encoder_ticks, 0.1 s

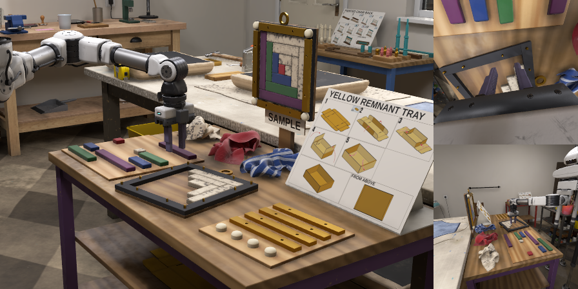R joints -38 97 95 105 85 82 16, 724 -119 94, 1 -1 -100, 99 15 1, 38. Torso joints 636. Base. Camera -234 -1726 642, 54 79 -28, 83 -57 0
1612,3153,3134,3239,3014,2985,2226,38,636,0,0,2048

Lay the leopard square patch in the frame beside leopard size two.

1539,3159,3132,3253,3010,2989,2308,37,636,0,0,2048
